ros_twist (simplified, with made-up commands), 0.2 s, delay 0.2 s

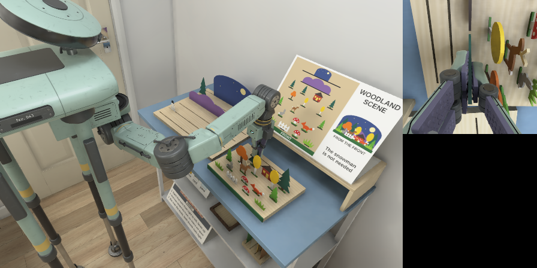R 628 -345 104, 0 0 -100, -100 0 0, 2. Base. Camera 3 -839 824, 46 62 -63, 81 -59 1

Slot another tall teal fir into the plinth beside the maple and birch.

twist: {linear: {x: 0.000, y: 0.000, z: 0.000}, angular: {x: 0.00, y: 0.00, z: 0.00}}
gripper: {position: 0.018}
cmd_vel: {linear: {x: 0.000, y: 0.000}, angular: {z: 0.00}}
